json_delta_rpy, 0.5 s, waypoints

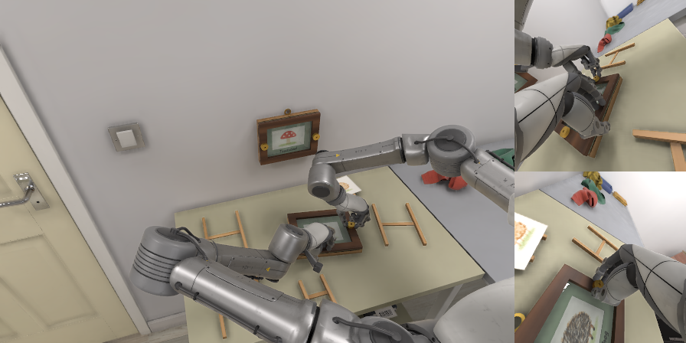R 586 -17 47, -1 -3 -100, -24 -97 3, 14, tips 16 36 134, 26 64 135, 6 67 135, -11 46 60. L 512 116 40, 11 -17 -98, -51 83 -20, 35, tips 14 -25 134, 25 -76 135, 7 -76 135, -11 -43 71. Base. Camera -51 435 898, 74 -17 -65, -26 -96 -4

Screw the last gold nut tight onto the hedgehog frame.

{"right": {"position": {"x": 0.5, "y": 0.0, "z": -0.2}, "rotation": {"roll": -0.1, "pitch": 0.0, "yaw": -16.5}, "grip": 0.00, "thumb": {"thumb_x": 1.9, "thumb_y": 31.7, "thumb_z": -13.9}, "index": {"index_x": -3.3, "index_y": -14.3, "index_z": -5.9}, "middle": {"middle_x": -0.3, "middle_y": -16.7, "middle_z": -7.9}, "ring": {"ring_x": 0.0, "ring_y": -0.8, "ring_z": 0.6}}, "left": {"position": {"x": -0.6, "y": 1.9, "z": -11.6}, "rotation": {"roll": 1.1, "pitch": 1.3, "yaw": 0.3}, "thumb": {"thumb_x": 0.3, "thumb_y": -0.7, "thumb_z": -0.7}, "index": {"index_x": -0.6, "index_y": 2.1, "index_z": -0.3}, "middle": {"middle_x": 0.1, "middle_y": -1.2, "middle_z": 2.6}, "ring": {"ring_x": 0.0, "ring_y": 0.0, "ring_z": 0.3}}, "base": {"forward": -0.1, "left": 0.1, "turn_left": 0.0}}
